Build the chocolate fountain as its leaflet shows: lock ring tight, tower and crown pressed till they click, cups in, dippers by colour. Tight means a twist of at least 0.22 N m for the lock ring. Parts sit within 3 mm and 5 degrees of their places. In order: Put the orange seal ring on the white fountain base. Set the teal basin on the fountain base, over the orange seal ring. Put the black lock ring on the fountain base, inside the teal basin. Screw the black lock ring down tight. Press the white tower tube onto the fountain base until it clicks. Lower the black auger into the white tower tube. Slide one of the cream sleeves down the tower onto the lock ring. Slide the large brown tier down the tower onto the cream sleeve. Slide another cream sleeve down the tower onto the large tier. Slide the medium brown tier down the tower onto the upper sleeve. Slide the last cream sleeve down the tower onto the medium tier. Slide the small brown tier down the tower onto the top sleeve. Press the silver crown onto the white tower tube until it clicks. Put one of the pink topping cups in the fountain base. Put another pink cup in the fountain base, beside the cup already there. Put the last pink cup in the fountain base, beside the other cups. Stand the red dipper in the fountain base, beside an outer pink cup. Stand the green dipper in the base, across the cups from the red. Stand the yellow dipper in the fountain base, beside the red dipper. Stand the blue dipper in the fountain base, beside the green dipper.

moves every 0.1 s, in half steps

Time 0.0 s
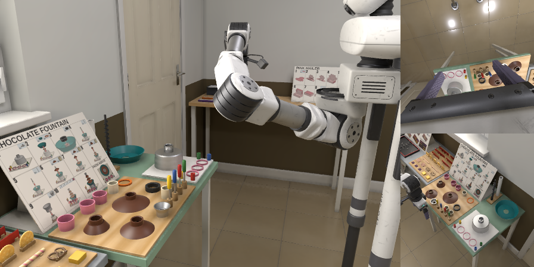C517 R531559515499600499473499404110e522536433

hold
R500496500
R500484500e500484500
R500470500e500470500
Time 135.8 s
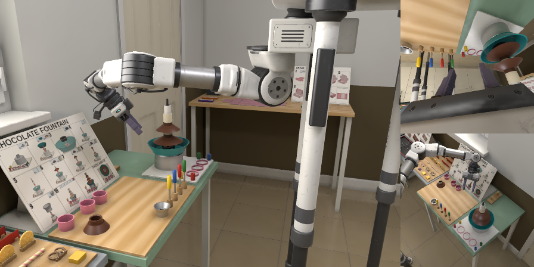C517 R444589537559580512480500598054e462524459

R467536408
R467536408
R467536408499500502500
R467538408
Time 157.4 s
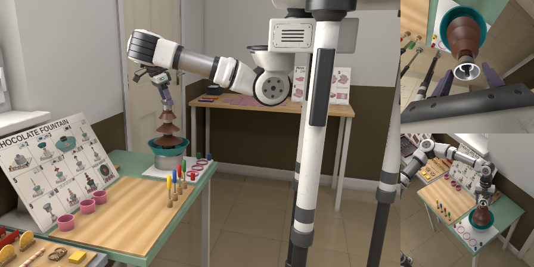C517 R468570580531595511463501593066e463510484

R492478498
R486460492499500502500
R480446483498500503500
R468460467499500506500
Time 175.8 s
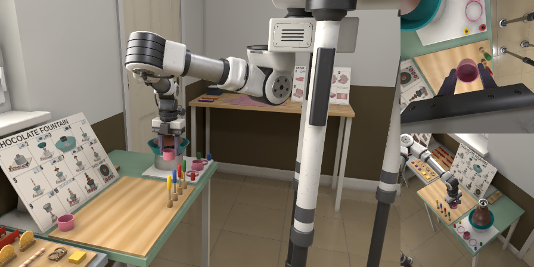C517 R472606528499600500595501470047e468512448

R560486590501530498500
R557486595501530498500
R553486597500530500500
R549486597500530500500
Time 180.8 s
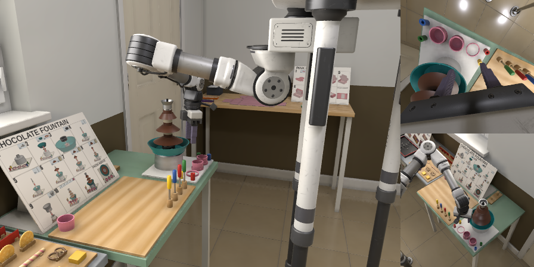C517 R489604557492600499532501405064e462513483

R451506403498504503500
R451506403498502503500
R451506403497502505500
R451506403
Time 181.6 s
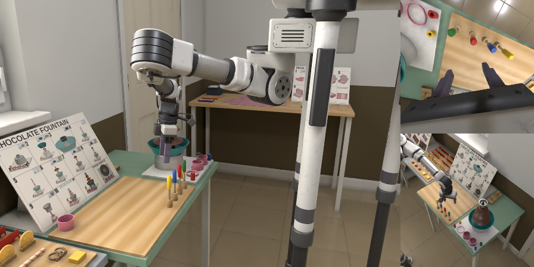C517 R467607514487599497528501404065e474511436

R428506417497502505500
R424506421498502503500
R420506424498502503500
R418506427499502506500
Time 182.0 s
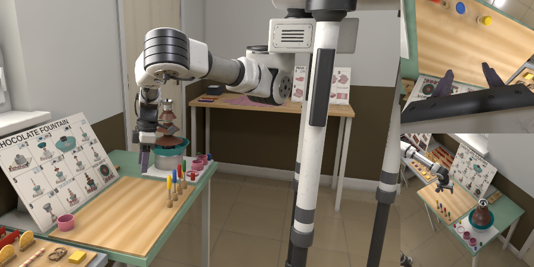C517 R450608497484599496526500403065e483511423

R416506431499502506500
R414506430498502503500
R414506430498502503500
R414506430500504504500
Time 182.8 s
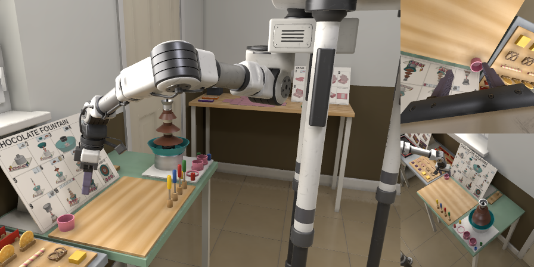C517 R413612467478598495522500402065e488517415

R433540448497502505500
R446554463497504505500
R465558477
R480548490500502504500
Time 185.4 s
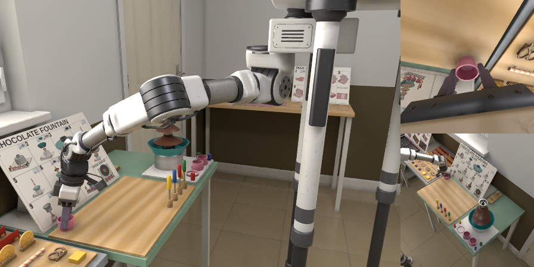C517 R401634458475597494520499402047e482534419

R512474512500508500500
R531470530500516500500
R545472546500522500500
R542480546500520500500
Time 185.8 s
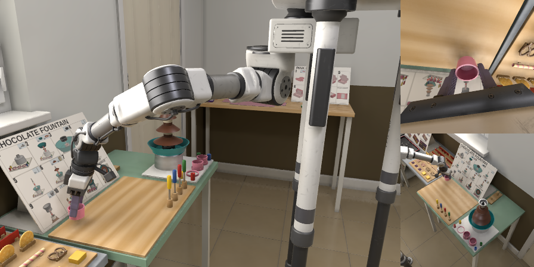C517 R408628466474596497507499400047e484529417

R530490535500514500500
R516498516500508500500
hold
R500500500501500498500
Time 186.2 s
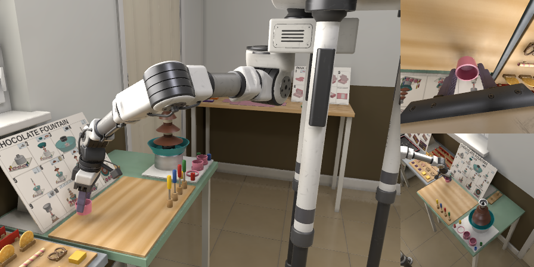C517 R411627469474597498502499400047e484527417

hold
hold
R512498512500504500500
R526496527500510500500
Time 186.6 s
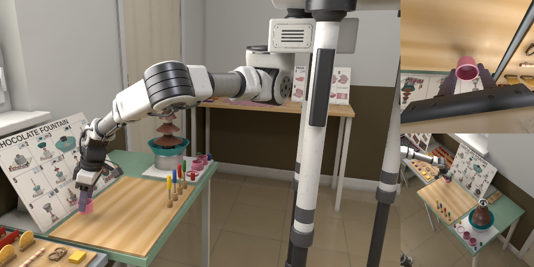C517 R412627471474597499500499400047e484527417

R543496545499518502500
R559494561500524500500
R569494572500528500500
R573492577500530500500e493494508
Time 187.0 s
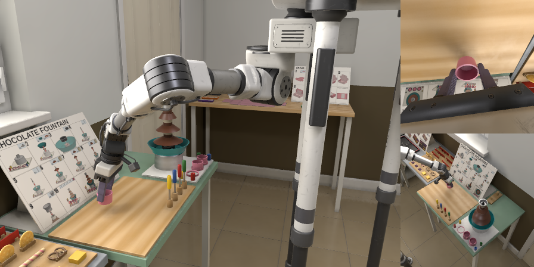C517 R425626485474596503482498402047e484524418

R575492580501530498500e490496513
R575492580501530498500e485496517
R575494578500530500500e480498525
R575492578500530500500e477496526
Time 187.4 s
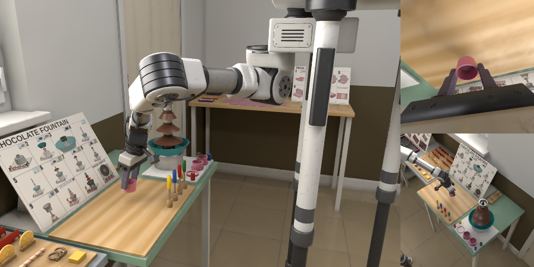C517 R442624502475596509460499408047e481523421

R576494576501530498500e475502534
R575492578501530498500e472504539
R575494578500530500500e468506546
R577492577500530500500e466508552
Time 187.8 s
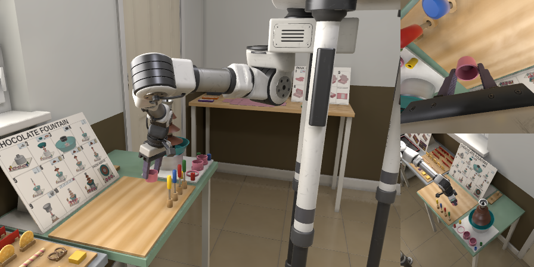C517 R458623520478597515440499420047e475524430

R576492576500530500500e466510557
R575492578501530498500e466510561
R575492578501530498500e466510568
R576494576500530500500e467514578
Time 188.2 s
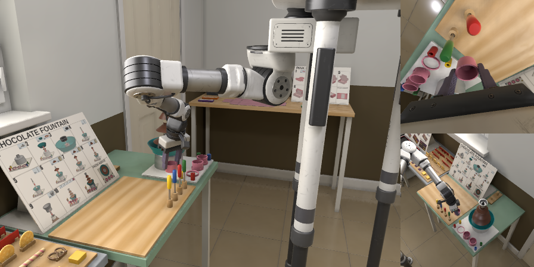C517 R474621537483597519424499436047e467526443

R574498575500530500500e469518582
R571500573500532500500
R564510564500530500500
R554520554501528498500
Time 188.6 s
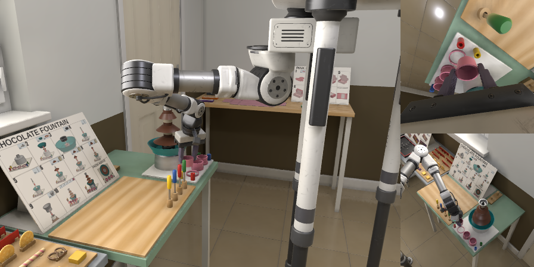C517 R489622552487597522411499455047e461529462

R535526535501522498500
R516524516500514500500
R504514505500508500500
R502504501
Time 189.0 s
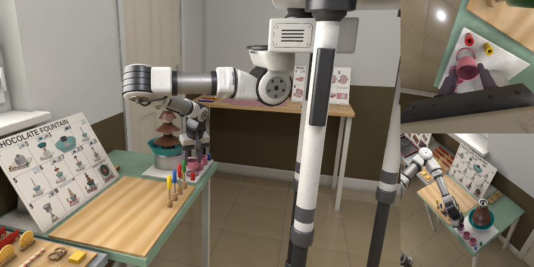C517 R492626555490597523407499463047e460533469

hold
hold
R499512497
R501522498
R500522500
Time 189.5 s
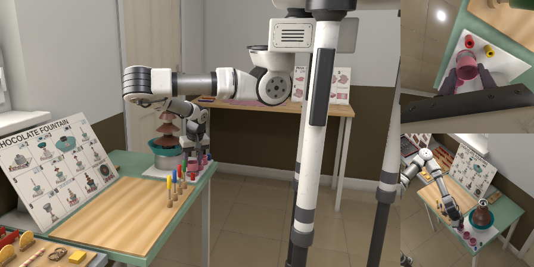C517 R492629555490597523407499464047e460534469

R500516500
R500514500
R500516500
R500516500
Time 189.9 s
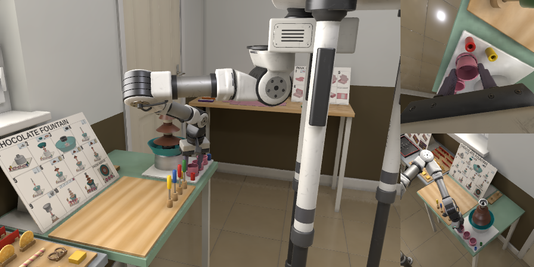C517 R492633555490597523407499464047e460537470

R500512500
R500506500
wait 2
R500502500500500500514
R500502500500500500510
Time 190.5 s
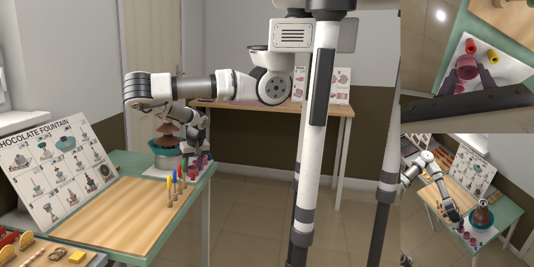C517 R492634555490597523407499464047e460538470

hold
hold
hold
hold
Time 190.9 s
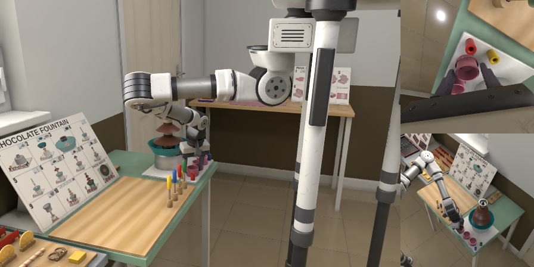C517 R492634555490597523407499464057e460538470

R499492497
R501478494
R502456489497498501500
R502434485494498499500e502450485
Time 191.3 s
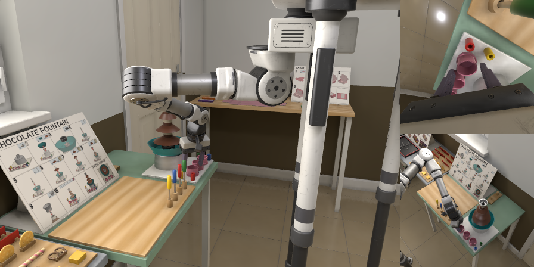C517 R493629554490597523407499463057e460534469

R498422473490496497475e507438476
R491418457487496494500e514426464
R483426439485496493500e522426448
R478440424485496493500e529434429
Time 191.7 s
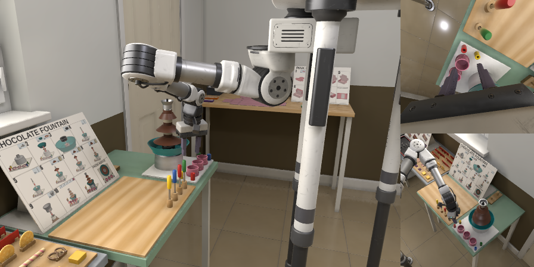C517 R491612545492599514408498460045e463519460

R474454412484496495500e534446420
R472466406484494495500
R473480409485494493500
R473492416485496493500e536484433
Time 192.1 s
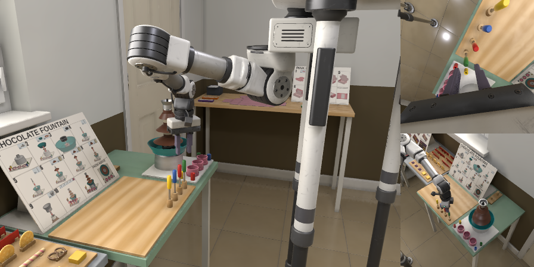C517 R485604523497600501410498457032e471509442

R479504434487496494500e523516446
R487516460490498497500e507532469
R494520480494498499500e498524492
hold
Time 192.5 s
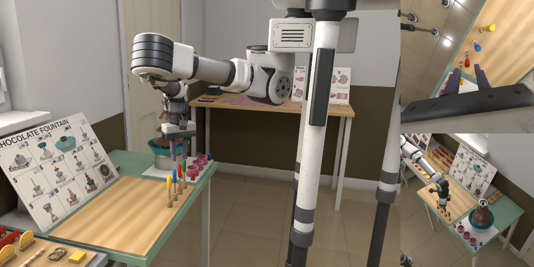C517 R482607515499600495411497455032e474513435

hold
hold
R500516500
R500532500
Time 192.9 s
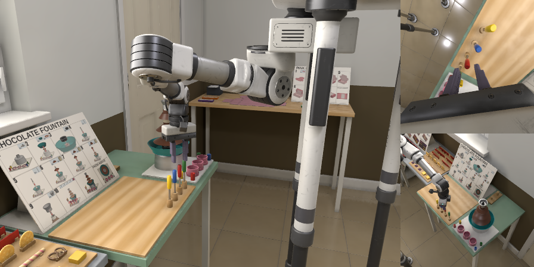C517 R482609514499600495411497455032e474514435

R500540500
R500540500500502500500
R501536498
R499528497
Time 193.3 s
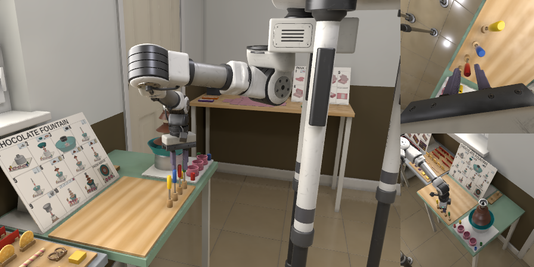C517 R482617514499600495410497456032e471519437

R500516500
hold
R500500500
R500500500500500500468
hold
R500500500
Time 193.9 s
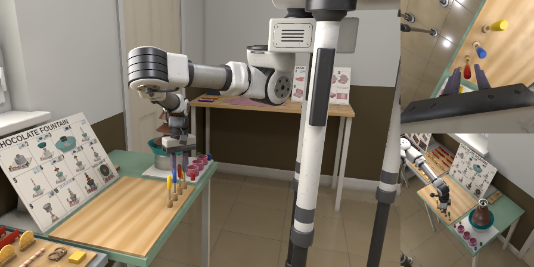C517 R482619514499600495410497456032e471520437

hold
hold
hold
R500498500
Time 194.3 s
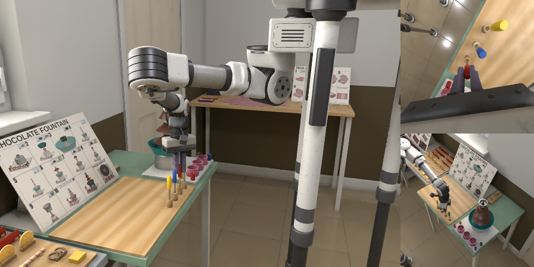C517 R482619514499600495410497456013e471520437

R500488500
R500476500
R499462502
R499454506
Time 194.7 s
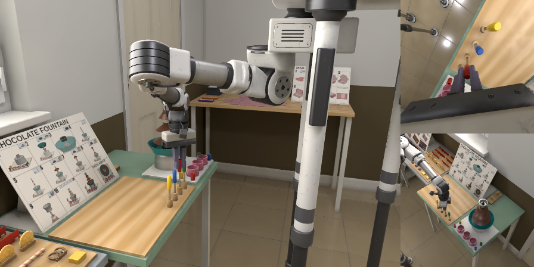C517 R482612515499600495410497456013e472517436

R490458520
R483468532501502498500
R483480532
R487492525502502501500
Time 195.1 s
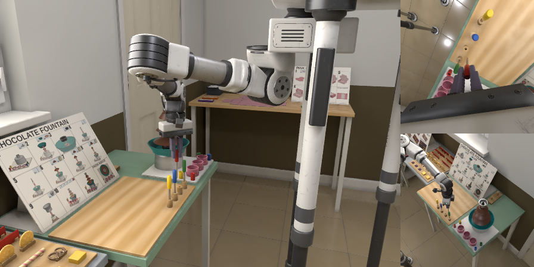C517 R479606520500600495410498457013e471513439

R494498513
hold
R500500500
hold
R499500502
R494498513
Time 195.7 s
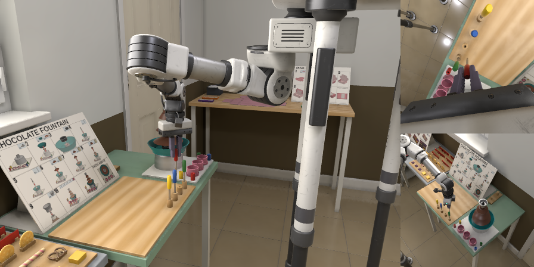C517 R478606522499600496410498457013e471514441

R490498532500502500500
R490498555500504500500
R493496573503504499500
R517494576503504499500
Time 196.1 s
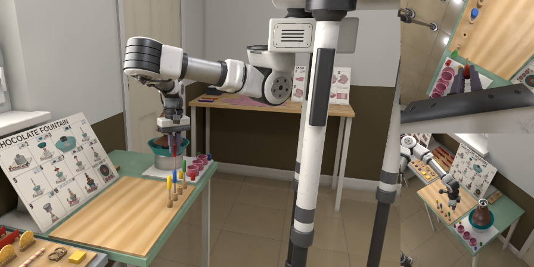C517 R476606533499600497409498459013e466515451

R545494565503506499500
R566496537
R573502511503504499500
R555512498
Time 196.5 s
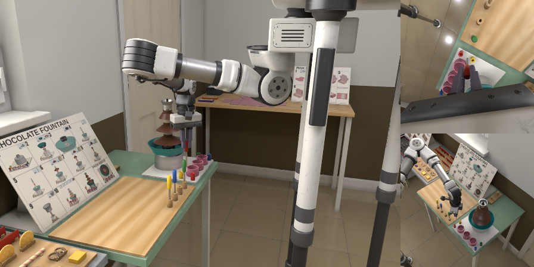C517 R489605542499600498407499462013e463516462

R532518498503502499500
R512512500
R503504499
hold
hold
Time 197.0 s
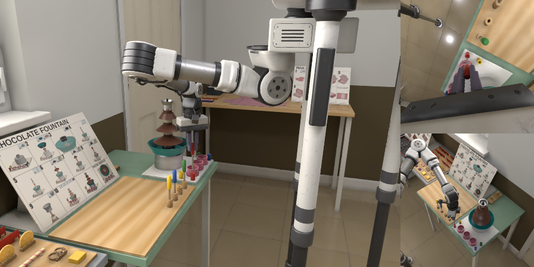C517 R493608542499600500407499463013e462518463

R500508500
R500516500
R500518500
R500518500
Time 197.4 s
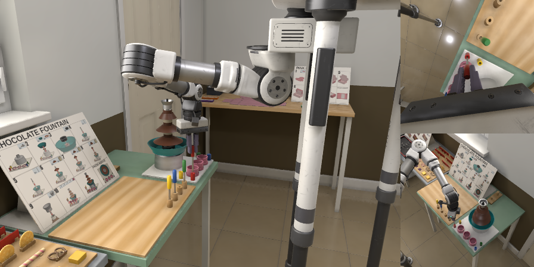C517 R493610542499600500407499463013e462519464

R500518500
R498518499501500498500
R497524498
R494526499500500496500
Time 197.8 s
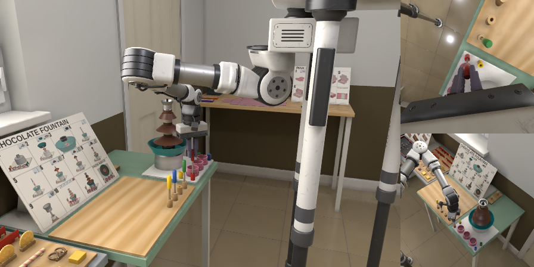C517 R493615541500600500407500463013e461522464

R496522500
R498516499
R498508499
hold
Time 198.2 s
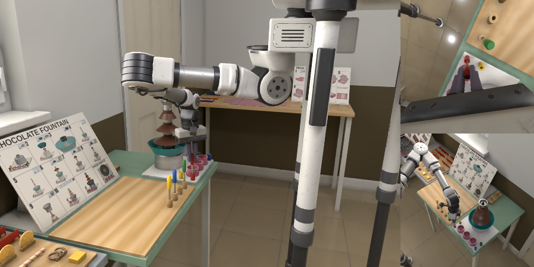C517 R492618541502600500407502463013e461525464

hold
R498502499499500502515
R498502499499500502512
hold
hold
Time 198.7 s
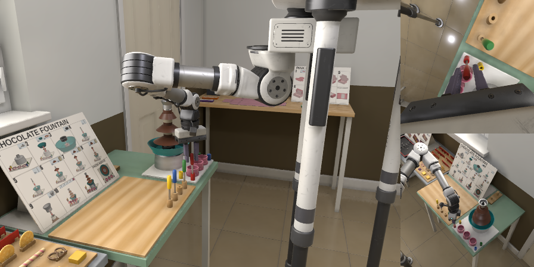C517 R492618541502600500407502463028e461525464

hold
hold
R500492500
R500480500
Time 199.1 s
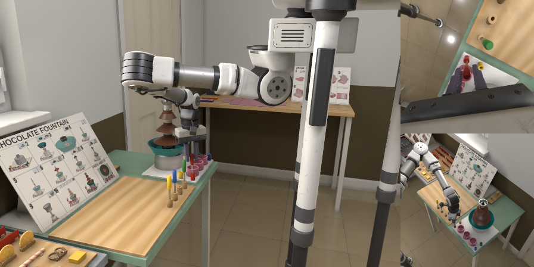C517 R492617541502600500407502463025e461524464

R498464499
R498450499e507476485
R493444484499502502507
R481448458497504501500
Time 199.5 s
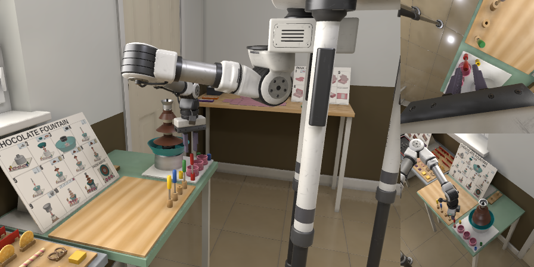C517 R491606539501600499407501464025e463518460

R472464441495504501500
R473488437495504501500
R479510450495504501500
R489522472
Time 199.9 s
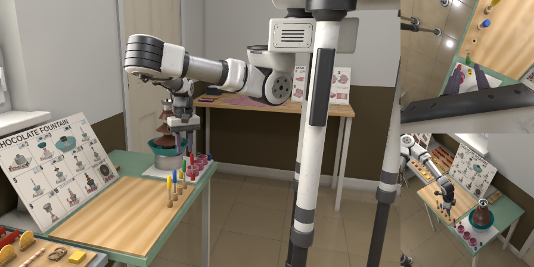C517 R486604527500600496406499467032e468514447

R496520491497502501500
hold
hold
hold
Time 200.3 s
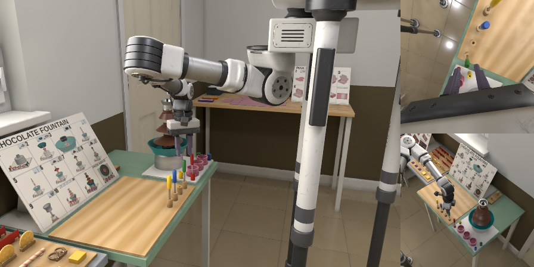C517 R486607526500600495405498467032e467515447

R500516500
R500534500502500501500
R500542500
R499542497499500502500
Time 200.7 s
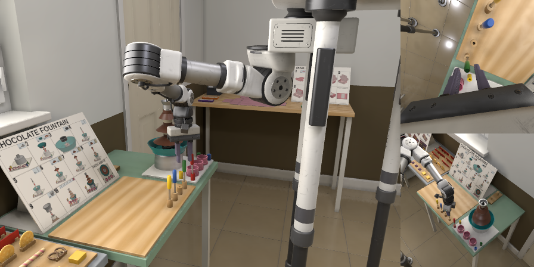C517 R485614526499600495405498468032e466518448

R499536497
R500528500
R500516500
hold
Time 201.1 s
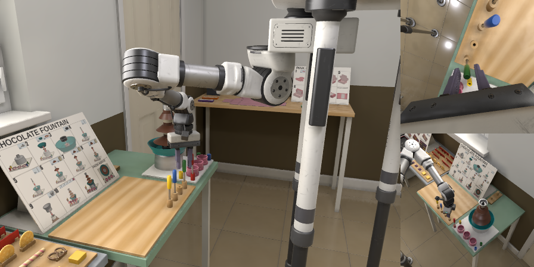C517 R485619526499600495405497467032e465522450

hold
R500500500500500500468
hold
hold
hold
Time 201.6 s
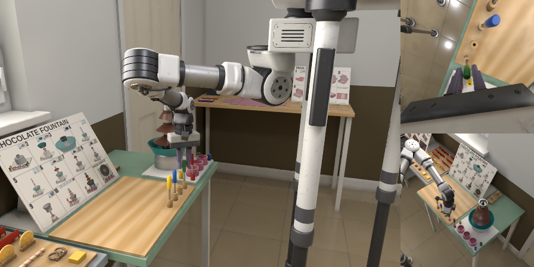C517 R485619526499600495406497467015e465522450

hold
hold
R500498500
R500488500
R500474500
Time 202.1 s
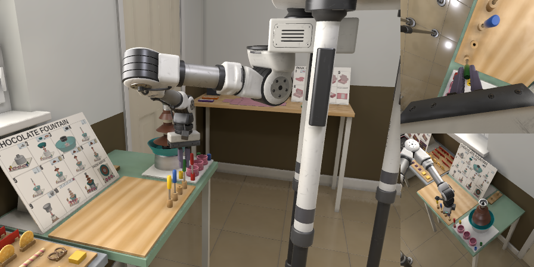C517 R485618526499600495406497467013e465521450

R500460500
R500450500
R499444502
R499444502
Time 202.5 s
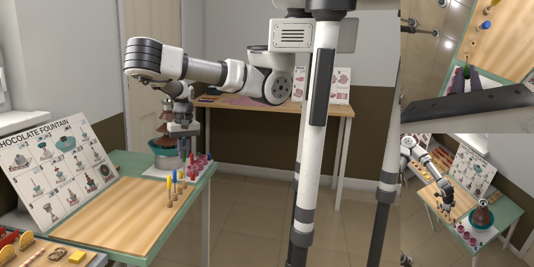C517 R485609526499600495406497467013e467514448

R500456500
R502472501
R500486500
hold
